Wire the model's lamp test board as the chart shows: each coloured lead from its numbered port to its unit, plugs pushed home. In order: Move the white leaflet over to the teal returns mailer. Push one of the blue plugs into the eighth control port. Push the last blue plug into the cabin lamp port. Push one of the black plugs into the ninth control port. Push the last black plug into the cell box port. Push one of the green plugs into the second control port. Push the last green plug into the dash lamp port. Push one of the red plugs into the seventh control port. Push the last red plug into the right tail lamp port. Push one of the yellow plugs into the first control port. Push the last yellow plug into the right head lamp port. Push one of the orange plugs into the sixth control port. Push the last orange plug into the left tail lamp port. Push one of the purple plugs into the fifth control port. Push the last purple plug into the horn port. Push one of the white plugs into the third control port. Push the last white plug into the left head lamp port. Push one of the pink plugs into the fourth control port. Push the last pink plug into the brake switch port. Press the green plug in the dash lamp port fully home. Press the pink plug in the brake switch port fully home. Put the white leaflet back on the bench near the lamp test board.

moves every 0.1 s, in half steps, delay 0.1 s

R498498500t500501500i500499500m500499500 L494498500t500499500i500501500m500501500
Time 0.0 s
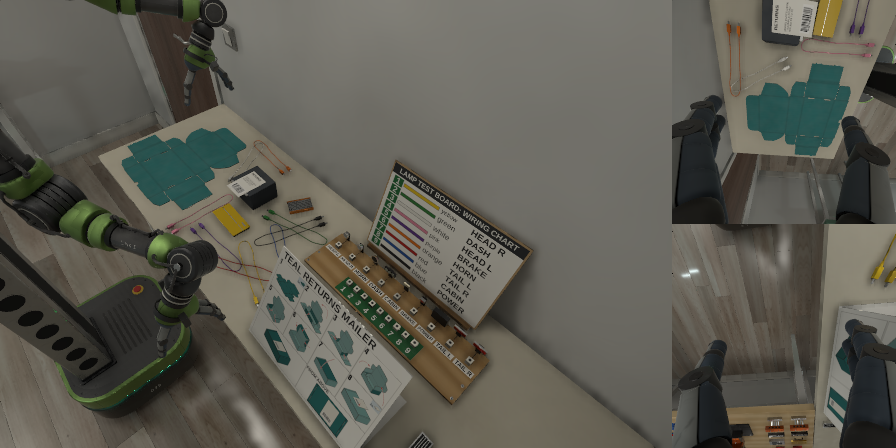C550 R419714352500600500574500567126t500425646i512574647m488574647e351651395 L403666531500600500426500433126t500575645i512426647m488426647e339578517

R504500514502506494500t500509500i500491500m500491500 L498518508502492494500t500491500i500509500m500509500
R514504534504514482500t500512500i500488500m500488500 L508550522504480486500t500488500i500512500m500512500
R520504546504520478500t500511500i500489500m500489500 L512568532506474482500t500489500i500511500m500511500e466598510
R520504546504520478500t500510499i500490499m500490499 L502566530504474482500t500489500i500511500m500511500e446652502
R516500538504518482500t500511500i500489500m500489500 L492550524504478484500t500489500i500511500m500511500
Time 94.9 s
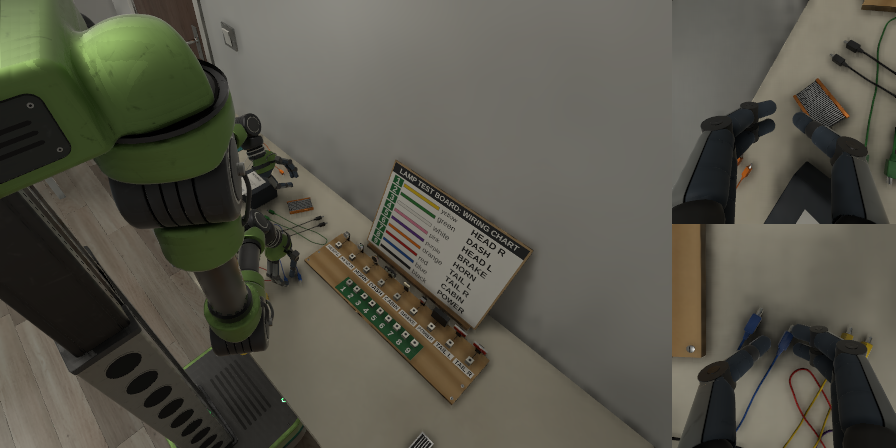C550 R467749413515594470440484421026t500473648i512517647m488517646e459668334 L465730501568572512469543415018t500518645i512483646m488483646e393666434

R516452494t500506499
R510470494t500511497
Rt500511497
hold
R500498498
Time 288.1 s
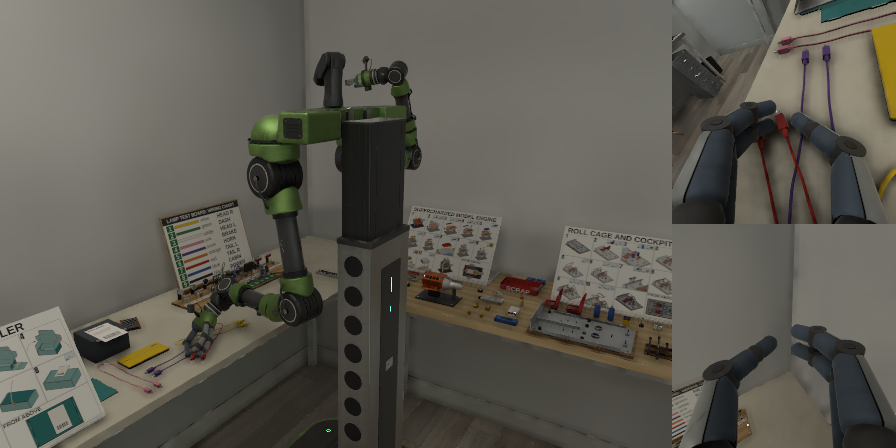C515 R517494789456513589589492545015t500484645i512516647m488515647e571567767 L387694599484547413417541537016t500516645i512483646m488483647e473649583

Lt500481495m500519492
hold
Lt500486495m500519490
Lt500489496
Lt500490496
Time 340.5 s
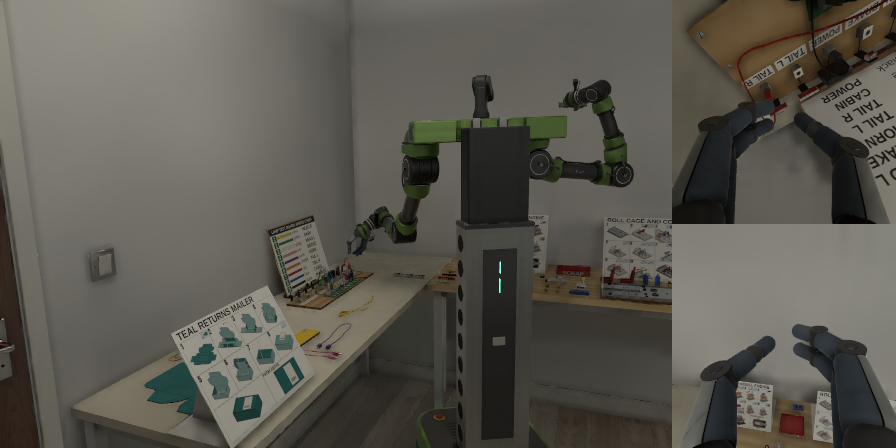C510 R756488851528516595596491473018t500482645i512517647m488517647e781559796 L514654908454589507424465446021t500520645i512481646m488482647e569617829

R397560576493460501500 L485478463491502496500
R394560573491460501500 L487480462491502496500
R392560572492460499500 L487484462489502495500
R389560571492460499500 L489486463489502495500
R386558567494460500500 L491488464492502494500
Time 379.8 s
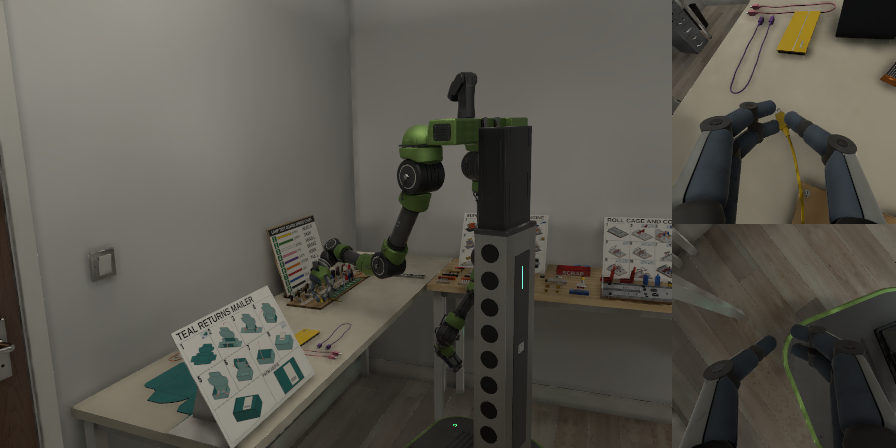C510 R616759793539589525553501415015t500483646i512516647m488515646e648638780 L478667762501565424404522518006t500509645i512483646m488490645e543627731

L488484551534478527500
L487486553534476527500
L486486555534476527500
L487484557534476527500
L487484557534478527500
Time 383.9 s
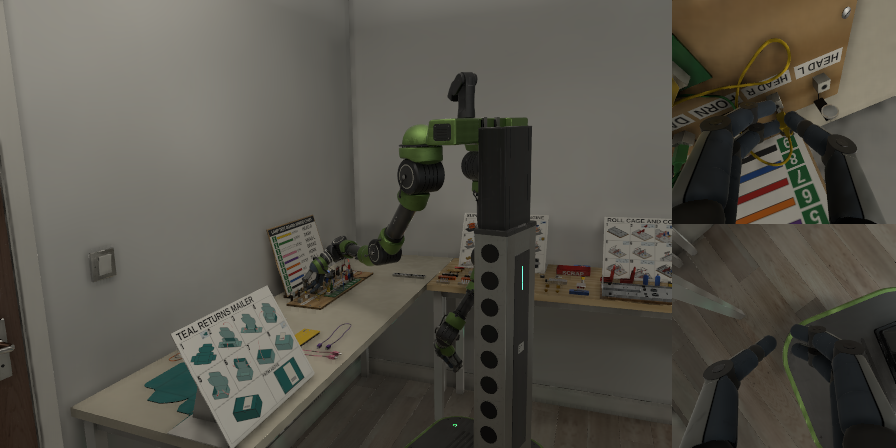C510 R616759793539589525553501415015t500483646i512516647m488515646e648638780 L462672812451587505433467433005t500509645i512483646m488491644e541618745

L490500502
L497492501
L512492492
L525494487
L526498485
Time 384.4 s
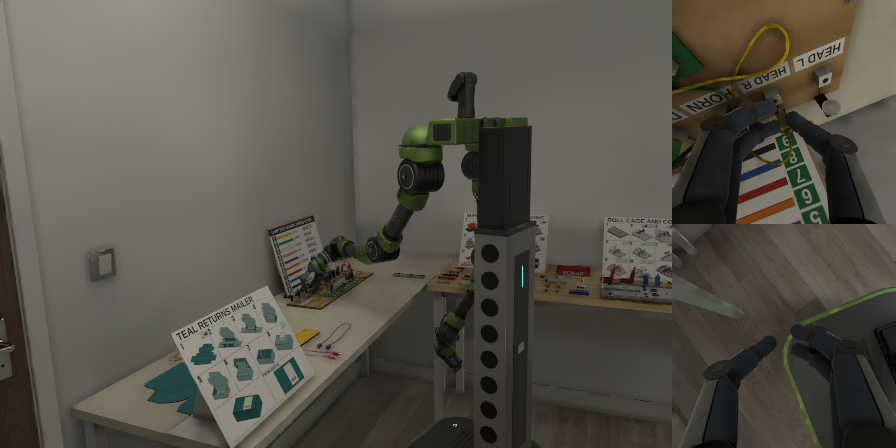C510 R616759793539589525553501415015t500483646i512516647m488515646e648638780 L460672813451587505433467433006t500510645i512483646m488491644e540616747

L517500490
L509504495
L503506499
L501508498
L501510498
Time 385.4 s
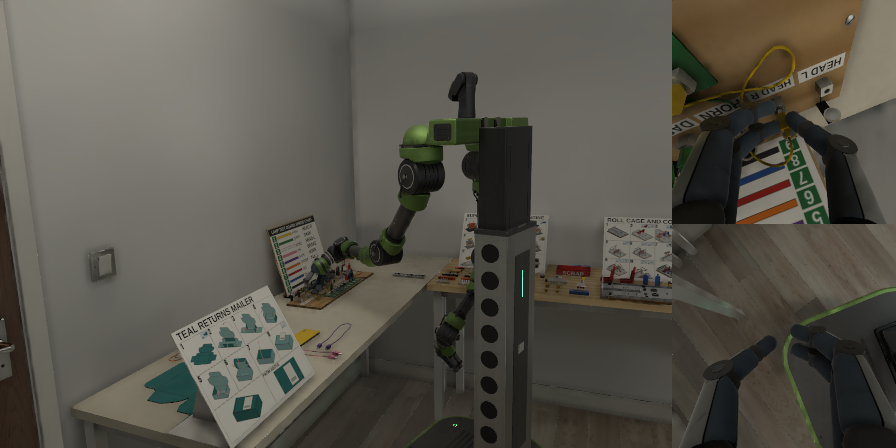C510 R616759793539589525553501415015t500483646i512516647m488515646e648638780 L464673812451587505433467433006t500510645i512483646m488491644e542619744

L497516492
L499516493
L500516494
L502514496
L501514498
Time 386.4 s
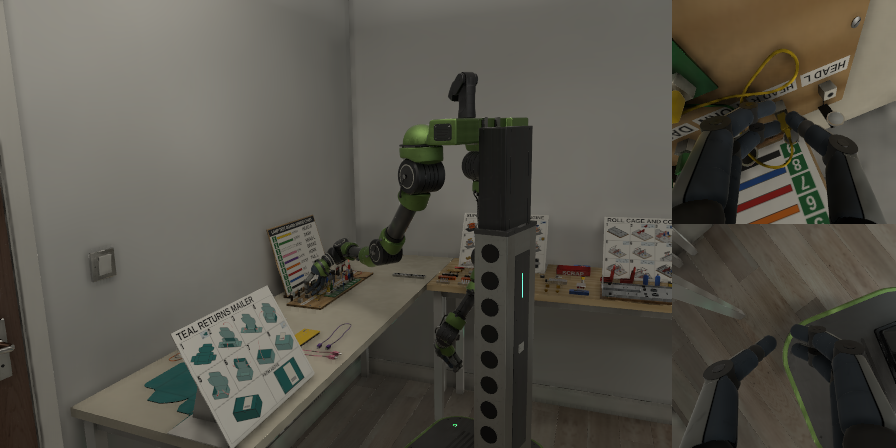C510 R616759793539589525553501415015t500483646i512516647m488515646e648638780 L464674812451587505433467433006t500510645i512483646m488491644e542618745

L498512495
L498512495
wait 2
L499504497
L501496498
hold
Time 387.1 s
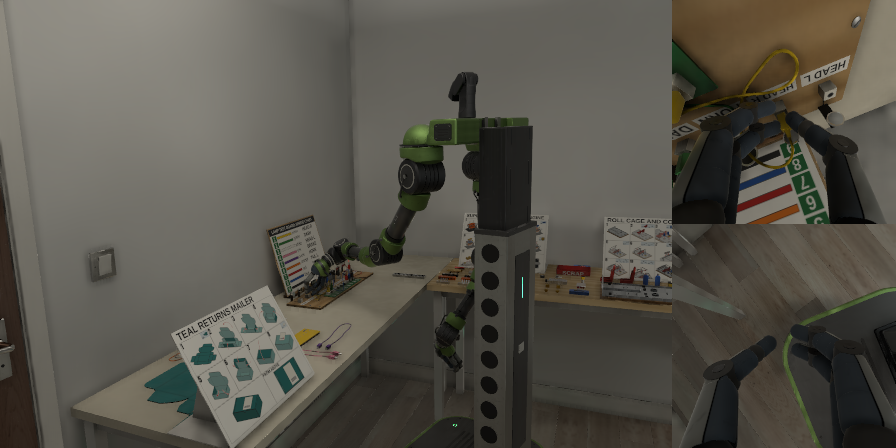C510 R616759793539589525553501415015t500483646i512516647m488515646e648638780 L464674812451587505433467433006t500510645i512483646m488491644e542618745

L501496498
hold
hold
hold
Rt500499500i500502500m500502501 Lt500511500i500499500m500489503
Lt500513500m500487503
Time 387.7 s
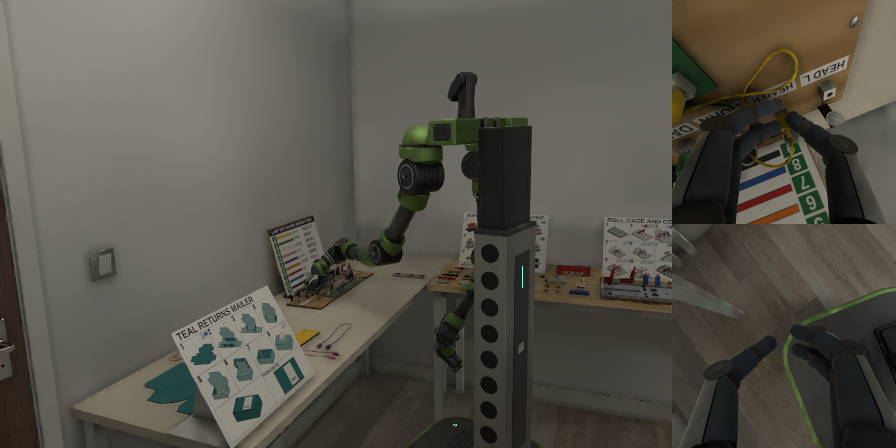C510 R616759793539589525553501415015t500483646i512516647m488515646e648638780 L464674812452587505433467433006t500510645i512483646m488491644e542619745

Lt500514500m500485504
Rt500499499m500501500 Lt500506500m500493501
L501498498t500499500m500499500
Lm500503499
L503494499t500497500
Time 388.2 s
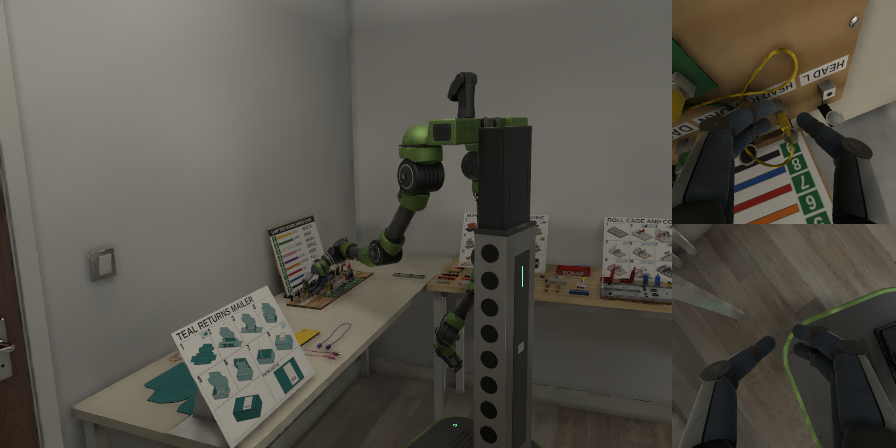C510 R616759793539589525553501415018t500482645i512517647m488517647e648638780 L464674812451587505433467433024t500522645i512482646m488479647e542619745

L505488498
L510474498
L515458495
L521434496
L528412494
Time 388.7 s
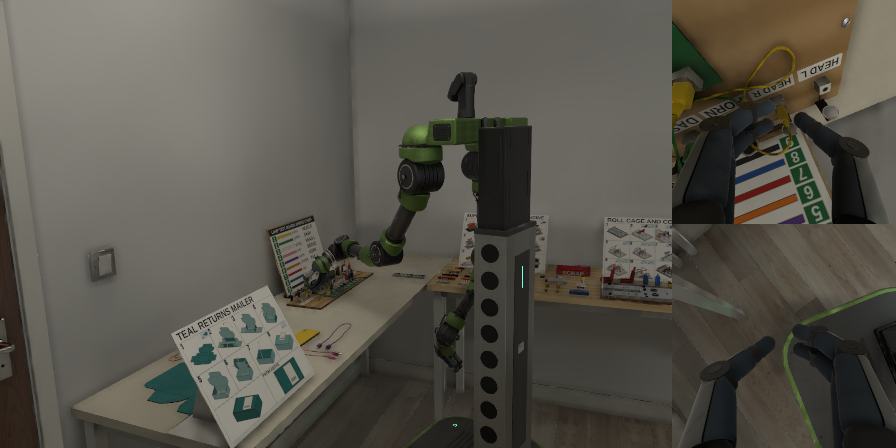C510 R616759793539589525553501415019t500481645i512518647m488517647e648638780 L465670812451587505433467433021t500520645i512482646m488481646e543619744

R496500479493504501500 L509400489502496501500
R488504445481510505500 L467400480507492503500
R478506411468516509500 L425408467511490505500
R470504388459518511500 L396414457513488505500
R466500378454520511500 L389416450515486506500
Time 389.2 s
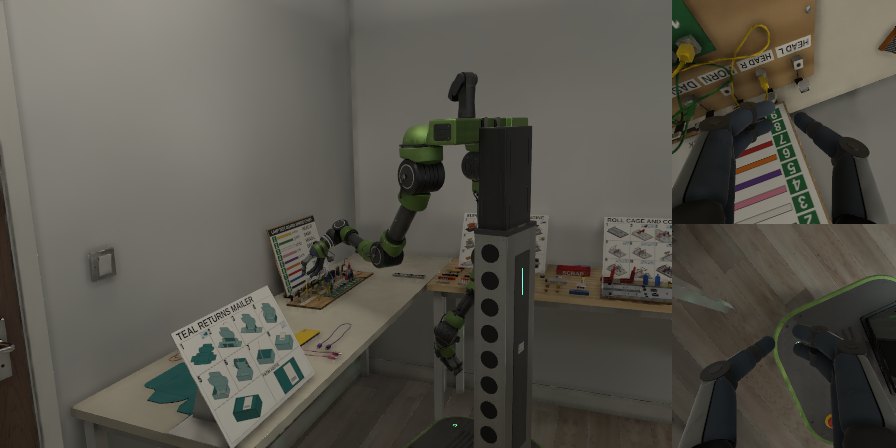C510 R614760784537592514549494413019t500481645i512518647m488517647e648638781 L461652808450586506436468430021t500520645i512482646m488481646e543620742

R463494374452520512500 L392418442514484508500
R459486373452520512500 L397420436513484510500
R458478372452520512500 L401420431512484512500
R455470373452520512500 L405424426512484512500
R454464375452520512500 L410426424512484514500
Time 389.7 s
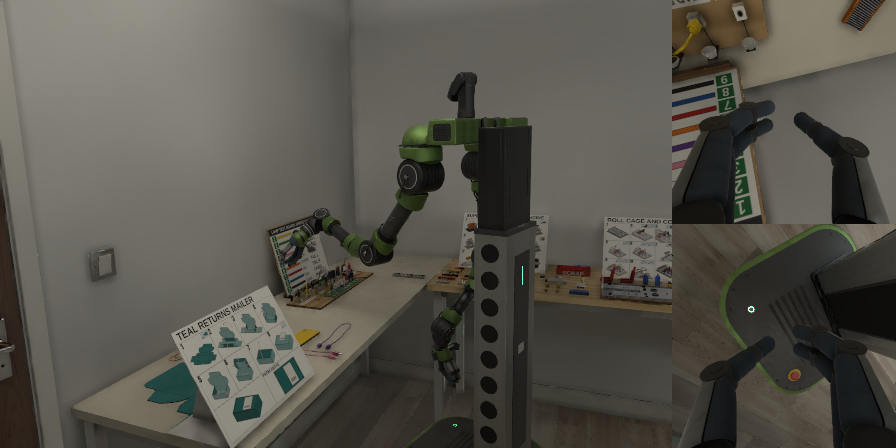C510 R606758759529594481539470413019t500481645i512518647m488517647e649638782 L440636797445583509445472421021t500520645i512482646m488481646e533617741

R450456380450520512500 L414428419510484513500
R448450381450520512500 L420428417510484513500
R443442386451520514500 L426432413508484512500
R442436389451520514500 L430434413508484512500
R440428395453520515500 L433436410508484512500
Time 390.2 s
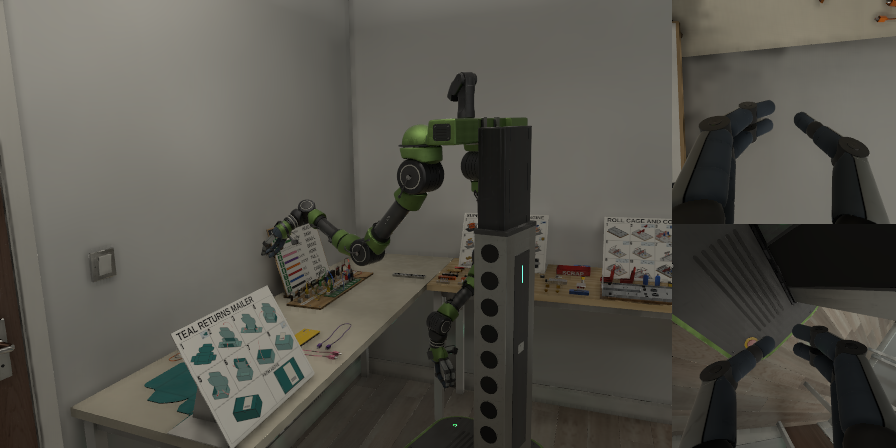C510 R596749735517584449531446422019t500481645i512518647m488517647e650637783 L423622781438578508456474414021t500520645i512482646m488481646e525615737

R438422399453520513500 L439436408507482514500
R435416406453522513500 L444440405507482514500
R433412412453522513500 L449442403505482513500
R431408420453522515500 L454444403505482513500
R428402427453522515500 L458444403504482512500
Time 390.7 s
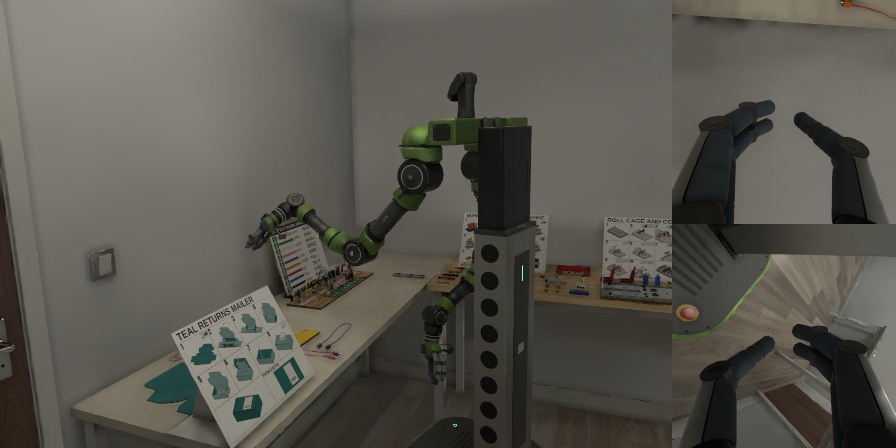C510 R584733715502565424527426438019t500481645i512518647m488517647e650637783 L411611763431572504469475408021t500520645i512482646m488481646e518614732

R427398435455524516500 L462448402504482512500
R426394443455524516500 L467450402504482512500
R424390453456526517500 L471452402504482512500
R423388462456526517500 L473452402504482512500
R423384471456526517500 L478454402504482512500
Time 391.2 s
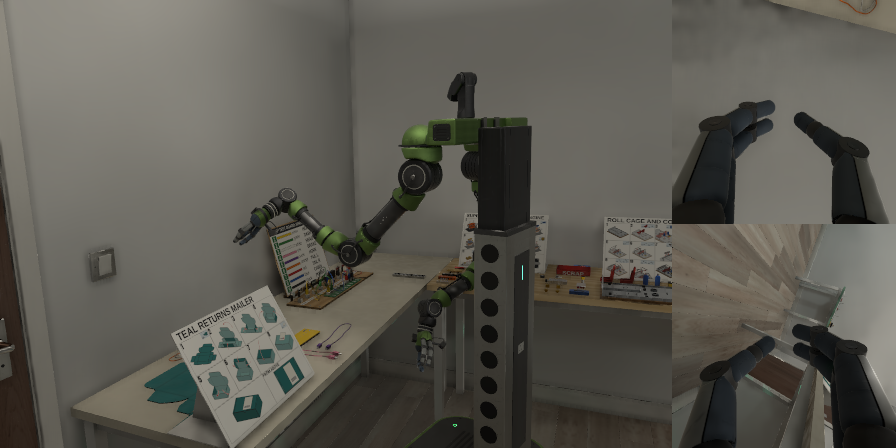C510 R568712703482538409527413458019t500481645i512518647m488517647e651637783 L404601743425566497482476405021t500520645i512482646m488481646e514613726

R422382479456526517500 L481456404502482512500
R422382489456526517500 L486460403502482512500
R423380498459528515500 L488460404502482512500
R423380509459530515500 L492462404502482512500
R423380518461530516500 L496464405500484511500
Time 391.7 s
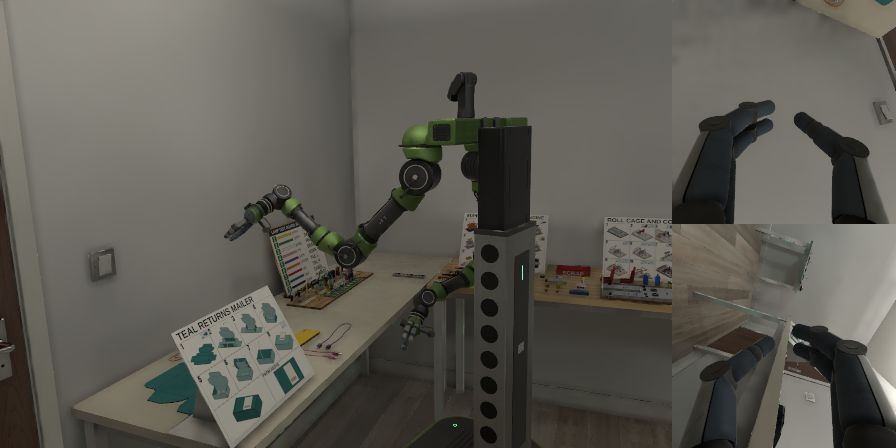C510 R552689700463509407531407479019t500481645i512518647m488517647e651637783 L400593724421560489495477403021t500520645i512482646m488481646e510613720

R427380526460530518500 L500466407501484509500
R427380535460530518500 L501468409501482509500
R430384545461532516500 L503470410501482509500
R432386554461532516500 L506472412499482508500
R445406549469528513500 L507476425499486508500
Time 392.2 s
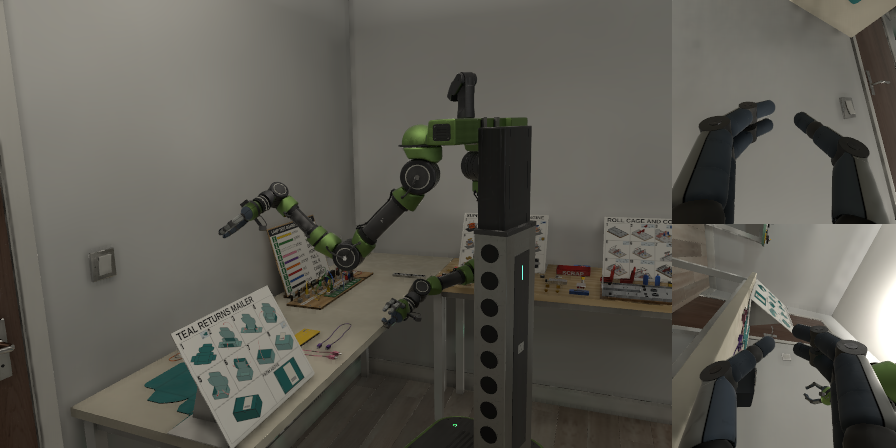C510 R537665706446481418538408497019t500481645i512518647m488517647e651637782 L399587706419555481508477403021t500520645i512482646m488481646e508613714

R467438534479518509500
R487468516490510504500 L505490476
R498488506
hold
hold
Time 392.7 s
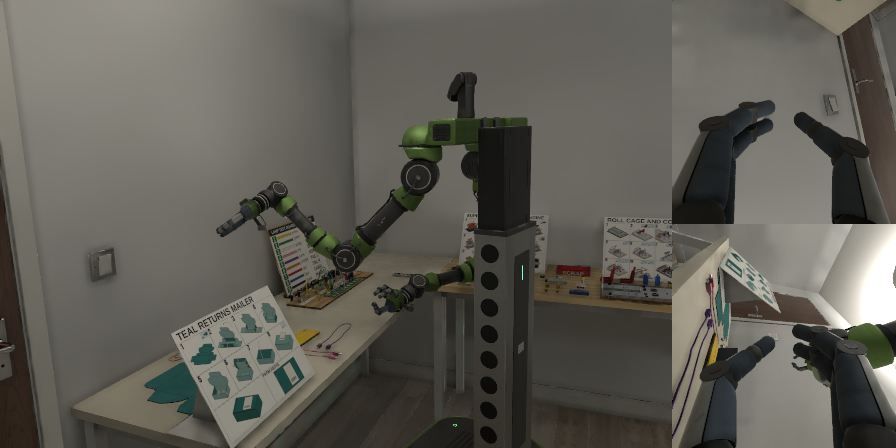C510 R531655711439469427542409503019t500481645i512518647m488517647e651637781 L400584698419553476513477404021t500520645i512482646m488481646e507613711

hold
hold
L504498502
R504498500 L506498502
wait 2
L504496502
hold
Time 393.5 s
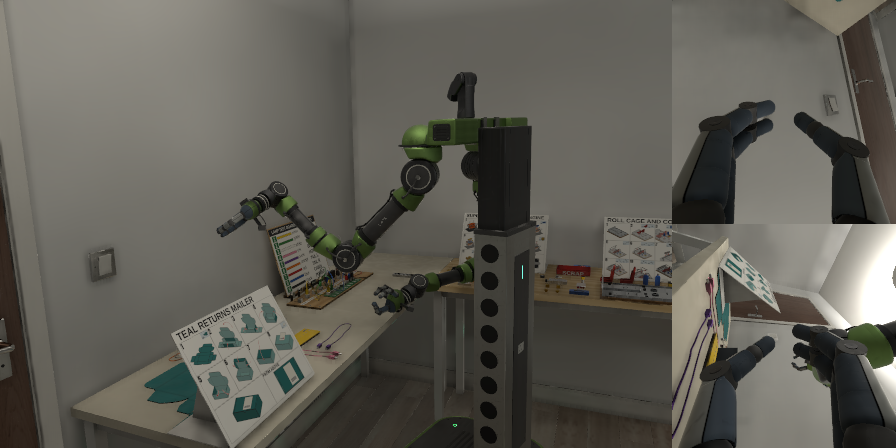C510 R531655711439469427542409503019t500481645i512518647m488517647e652637782 L400584698419553476513477404021t500520645i512482646m488481646e508613711

hold
R486468524489510506500 L506490474499494502500
R467436549478520511500 L511484448498490504500
R452410573469530513500 L515480426500486506500
R450402585466534514500 L517478418499484508500
R452404595464534513500 L518480419499484508500
R456408601463536515500 L520480420497484507500
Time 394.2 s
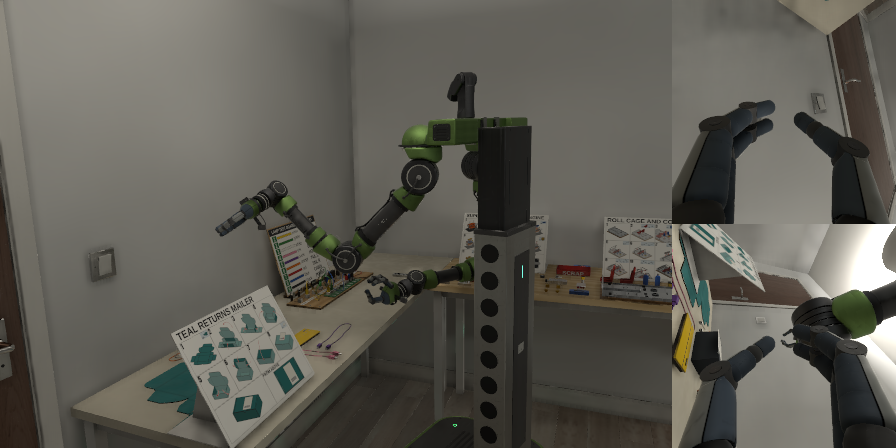C510 R524643720433457440548413509019t500481645i512518647m488517647e652637781 L401582689419551471520477405021t500520645i512482646m488481646e507614708

R462412608463536515500 L521482422498484506500
R466416614463538515500 L523482423498484506500
R471422618464538513500 L524484426498484506500
R476428622464538513500 L528484427496484505500
R481432624465538511500 L530486428496484505500
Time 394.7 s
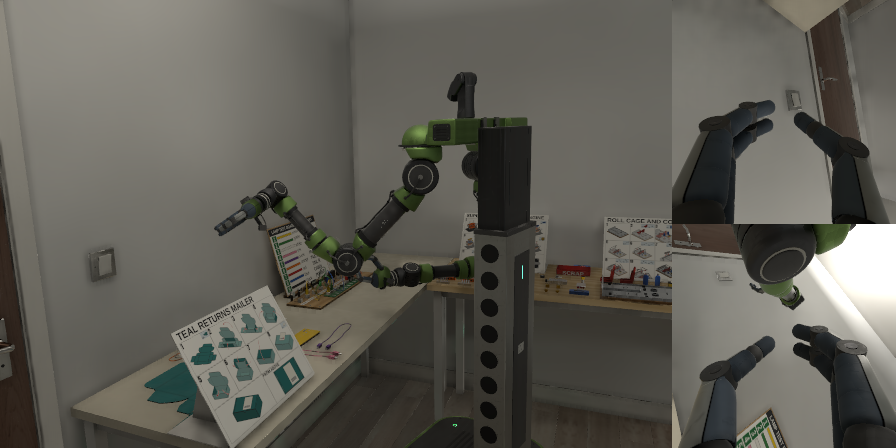C510 R516626742427439470559421517019t500481645i512518647m488517647e651637780 L405579673420547462531477408021t500520645i512482646m488481646e507615702

R487438626465538511500 L529488430496484505500
R493446631465538511500 L530488432497484503500
R498450631465538511500 L530490432497486503500
R503458633465538511500 L533492436497486503500
R508464633463538511500 L533492436497486503500
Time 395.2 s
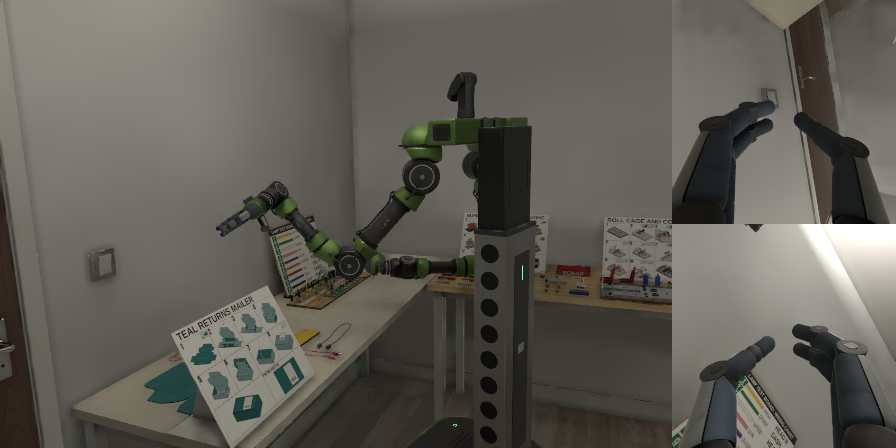C510 R512614768428430504569430518019t500481645i512518647m488517647e651637779 L410577660424544453541476412021t500520645i512482646m488481646e508616698

R514470633464538509500 L534494438497486503500
R518478635464538509500 L535494441495486502500
R523484633464538509500 L536496444495486502500
R526490632464538509500 L536496444495486502500
R531496630464538509500 L537496446495488502500
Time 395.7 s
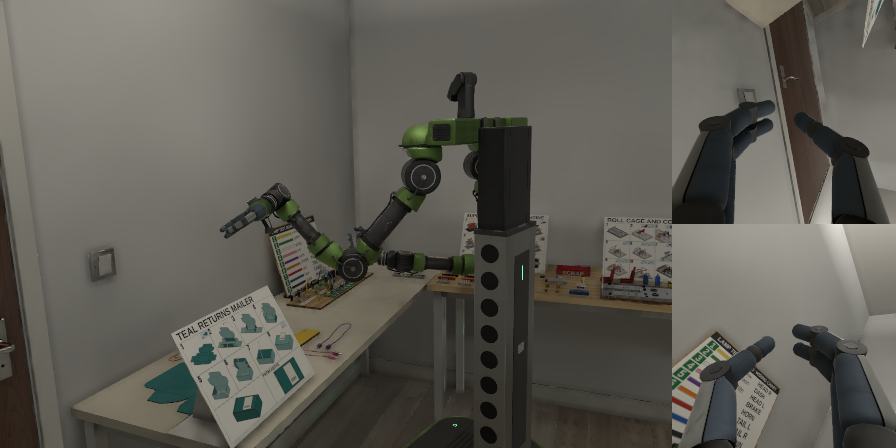C510 R514608795438431538577438515019t500481645i512518647m488517647e649638778 L417576647428541445549474417021t500520645i512482646m488481646e510617693

R534502627464538509500 L537498448496488500500
R540508623463538506500 L538500451496488500500
R544514620463538506500 L537500453496488500500
R545520616463538506500 L538502455496488500500
R547524610463538506500 L540504456496490500500
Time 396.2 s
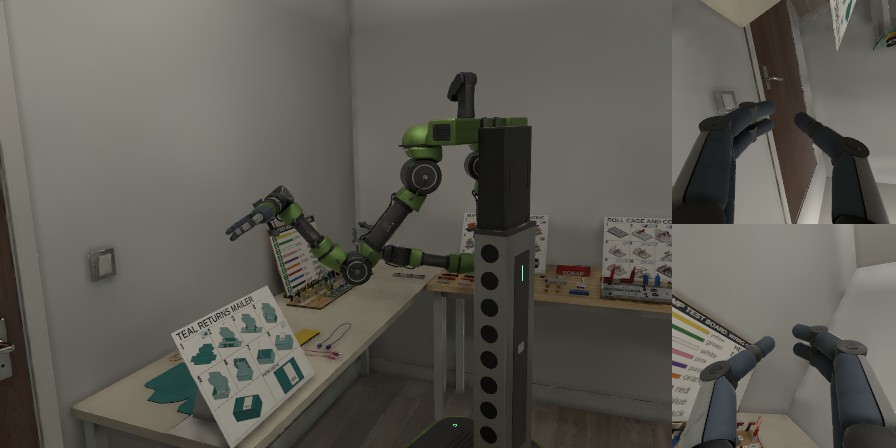C510 R521609821454442567583445509019t500481645i512518647m488517647e647638777 L423576637432539438556472422021t500520645i512482646m488481646e513619690

R549528607462538508500 L538506460496490500500
R551532601460536507500 L538506460495490502500
R552538595460536507500 L539508464495490502500
R551542590461534505500 L538510466497490501500
R552544584461534505500 L539510469497490501500
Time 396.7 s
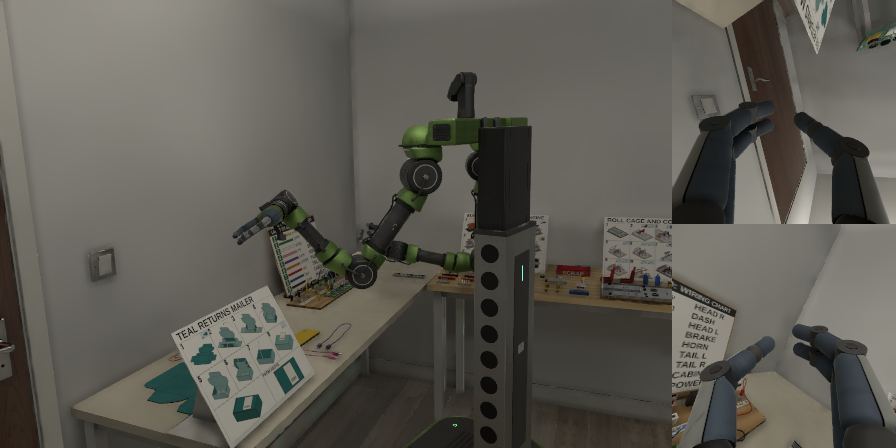C510 R530615842476460589587450501019t500481645i512518647m488517647e643638777 L430577629436537432561470427021t500520645i512482646m488481646e517622687

R551546580461534505500 L537512472497492501500
R551548575458534507500 L539514475495492502500
R550550568458534507500 L537516479495494502500
R548552563458534507500 L538518481495494502500
R545550558458534507500 L537520485497494503500
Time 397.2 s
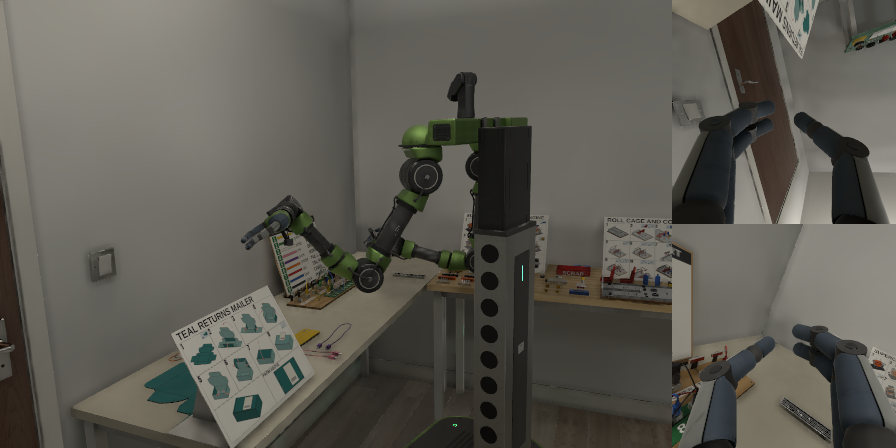C510 R540625858499485599588453494019t500481645i512518647m488517647e638638778 L437580623440535428565469431021t500520645i512482646m488481646e522625686

R541550552458532507500 L536522491496494505500
R537546548458532508500 L536524496496496505500
R532542543459532509500 L536528502497496507500
R526538541459532509500 L536532506496498509500
R521530537459530509500 L538536513497500512500
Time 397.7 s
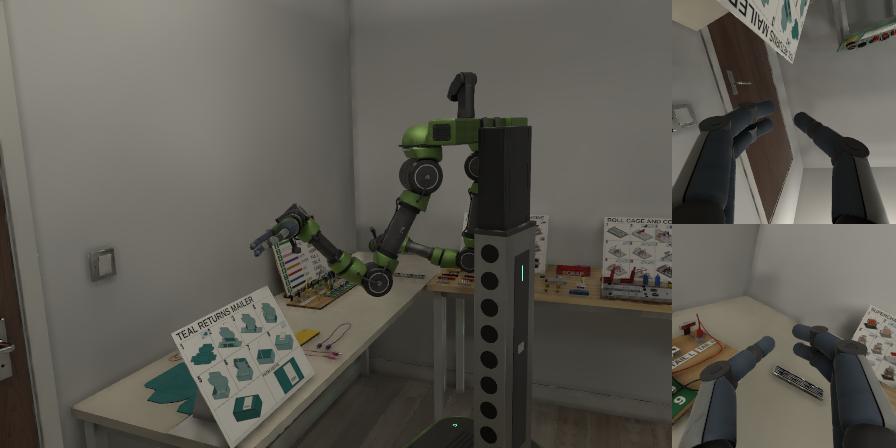C510 R548636869521513597588454487019t500481645i512518647m488517647e631637782 L444585621442531425568468434021t500520645i512482646m488481646e529629687

R516522535459530511500 L537540522496502514500
R505508535458530513500 L540544534499504519500
R499496534462530514500 L540544540498504521500
R496490526471522512500 L531534535499504517500
hold
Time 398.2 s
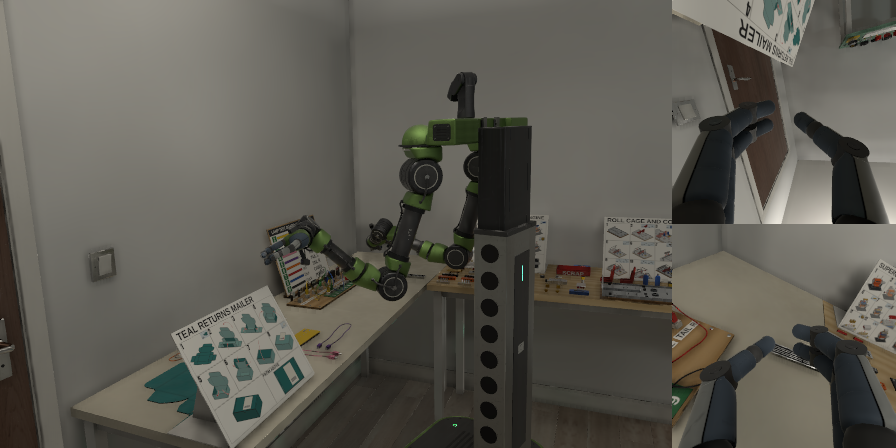C510 R550641876538540584588456481019t500481645i512518647m488517647e619635789 L451593626438524425570474433021t500520645i512482646m488481646e543634690

L510508508
R502496501
hold
hold
hold
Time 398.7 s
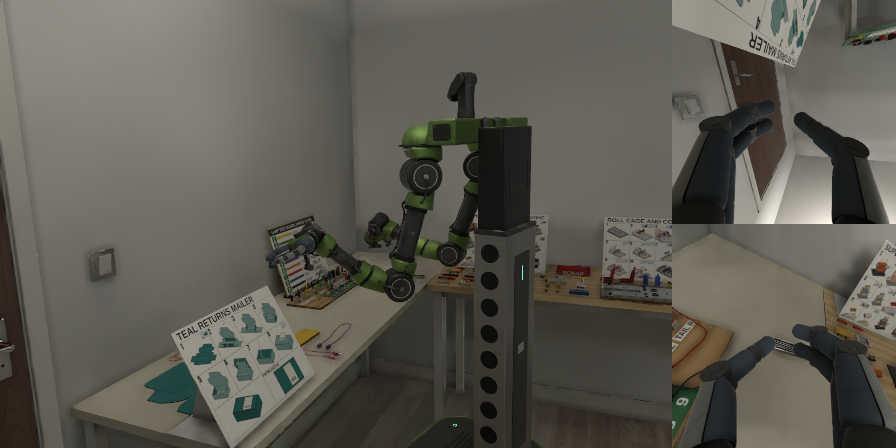C510 R550640877541547578588458480019t500481645i512518647m488517647e615633791 L453596629436521426570477433021t500520645i512482646m488481646e547635691

B502504504
B506511512
B510520522
B514529531
B517537539
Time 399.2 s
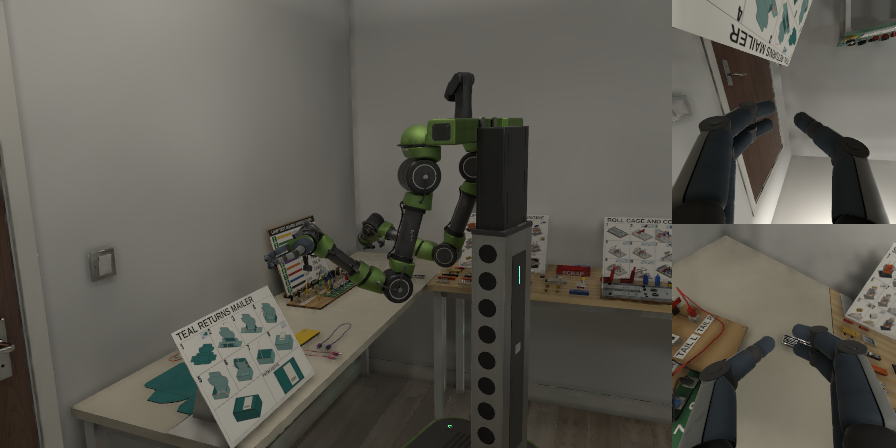C510 R539640873537548580589458484019t500481645i512518647m488517647e609633790 L452595620439520423573477436021t500520645i512482646m488481646e544635687

B520545546
B522551553
B525556560
B527560565
B528564568
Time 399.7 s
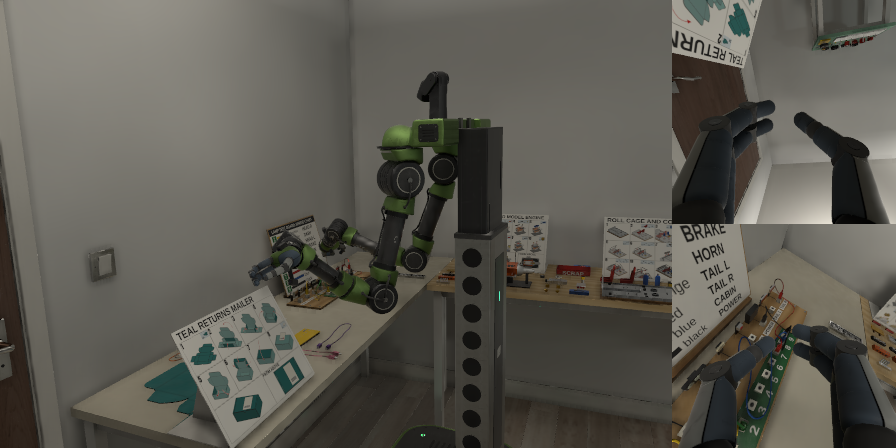C510 R488640842522547585591458500019t500481645i512518647m488517647e575633775 L449595578454521413584477450021t500520645i512482646m488481646e529635663

B529567570
B529568572
B529568572
B528567571
B528565568
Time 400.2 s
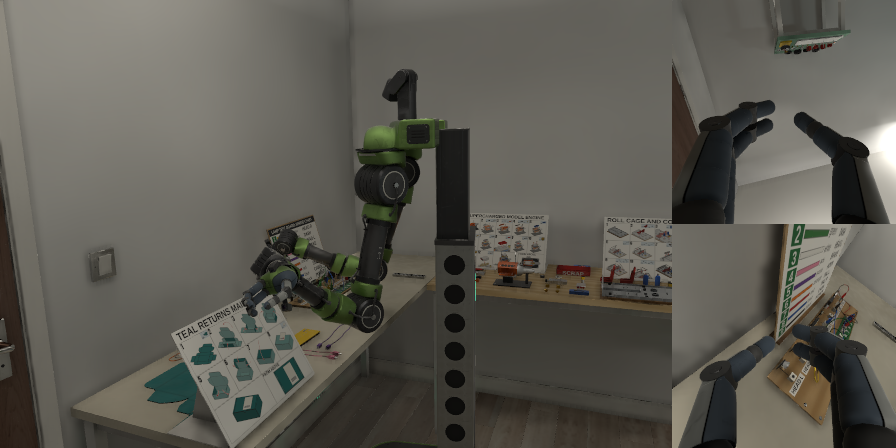C510 R429640787500547588588458522019t500481645i512518647m488517647e531633744 L458596521477521405593477473021t500520645i512482646m488481646e514636624

B527561565
B525556560
B522551554
B520545547
B517537540
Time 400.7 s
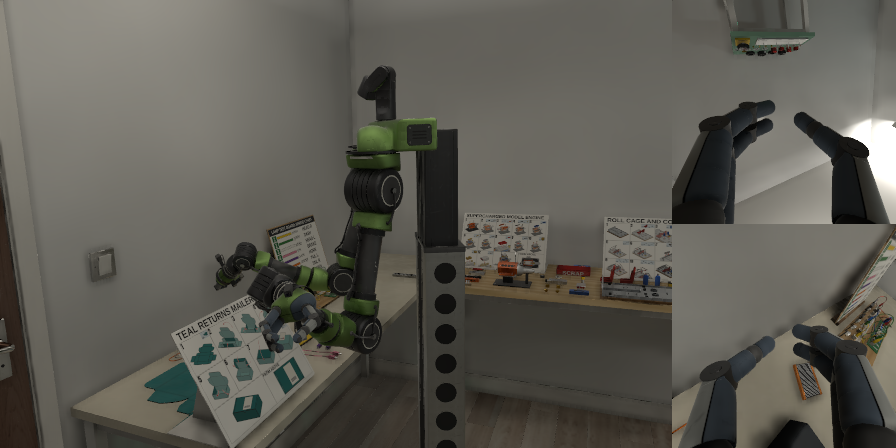C510 R392640729481547586581457541019t500481645i512518647m488517647e500633708 L477596475498521402597477493021t500520645i512482646m488481646e510636587

B514529531
B510520522
B506512513
hold
hold
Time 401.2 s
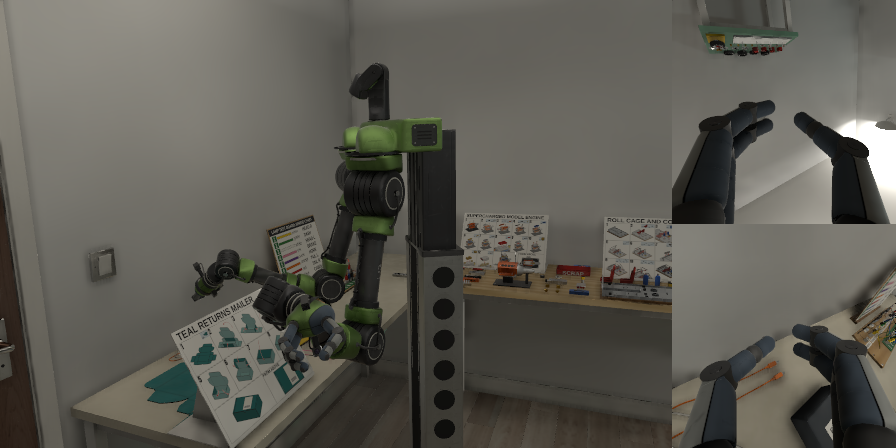C510 R381640704474547584577458548019t500481645i512518647m488517647e488633689 L487596459507521402597477502021t500520645i512482646m488481646e511636570

hold
hold
hold
L501500498
hold
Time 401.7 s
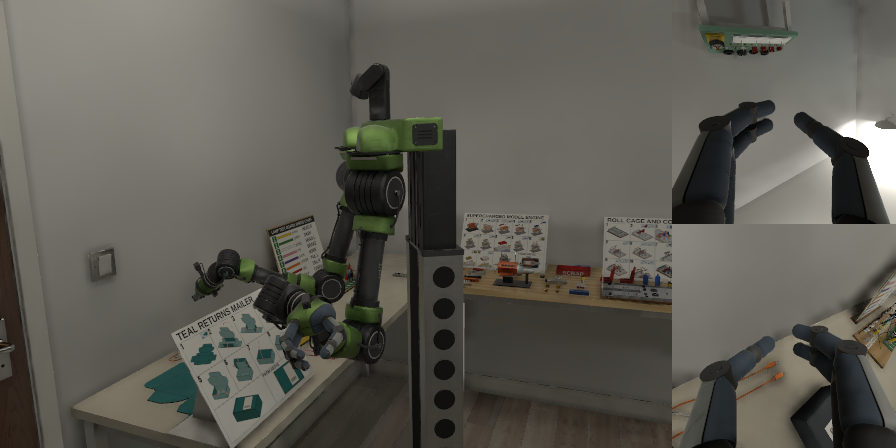C510 R381640704474547584577458548019t500481645i512518647m488517647e488633689 L487596459507521402597477502021t500520645i512482646m488481646e511635570

hold
hold
hold
hold
R501516503500516500500
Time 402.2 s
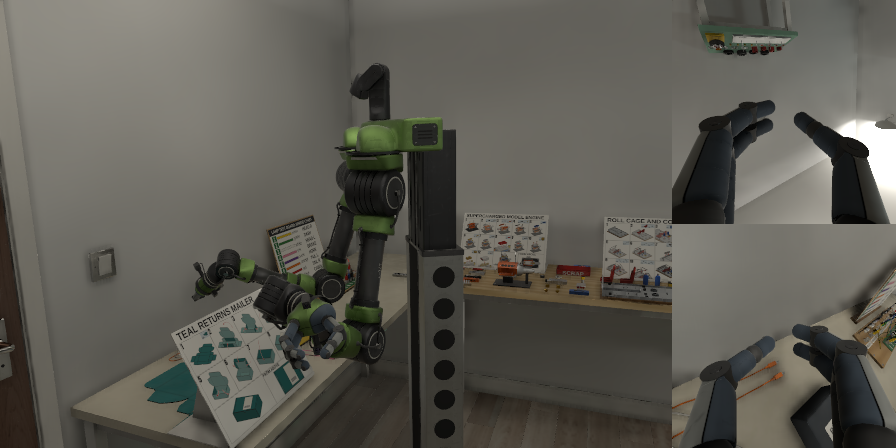C510 R381640704474547584577458548019t500481645i512518647m488517647e488633689 L487595459507521402597477502021t500520645i512482646m488481646e511635570

R500532504500532500500
R498552506500544500500
R496562505499550502500
R497572503500550500500
R500578500500552500500
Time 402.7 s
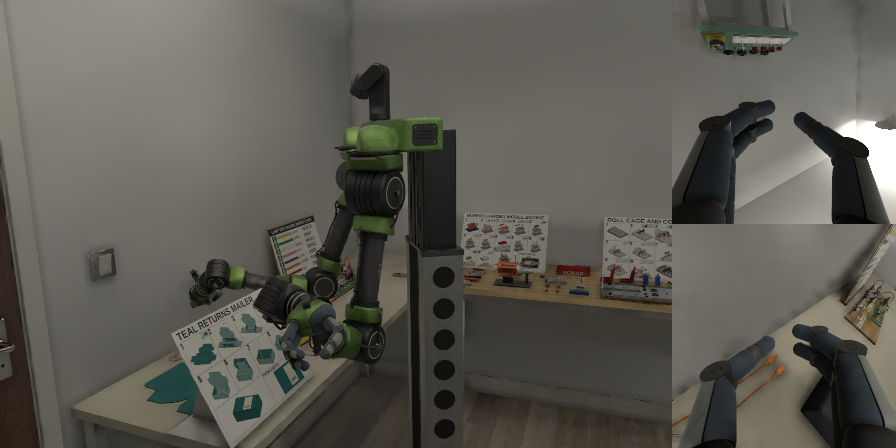C510 R381648705494547588586458529019t500481645i512518647m488517647e482631687 L487596459507521402597477502021t500520645i512482646m488481646e511635570

R503580497500550500500
R506578496500550500500
R504570500500550500500
R503562508499548502500
R512562518499536502500
